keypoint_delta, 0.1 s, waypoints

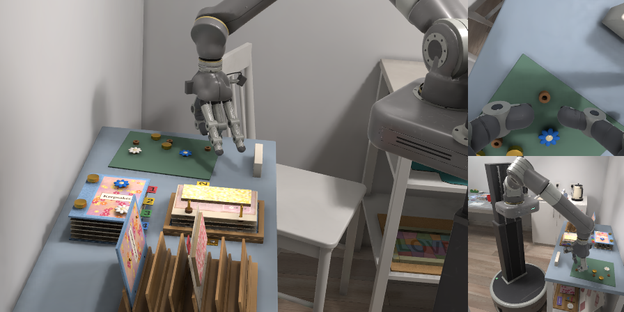R -4 822 1741, 4 100 -7, 45 -8 -89, 24, tips 0 -25 158, 30 123 158, 0 22 160, -30 125 157. Base. Camera 866, 3 45 89, 100 -7 0

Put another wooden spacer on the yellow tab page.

R500513499498501503503501496t500502500i500502498m500499500r500500500 B500500500
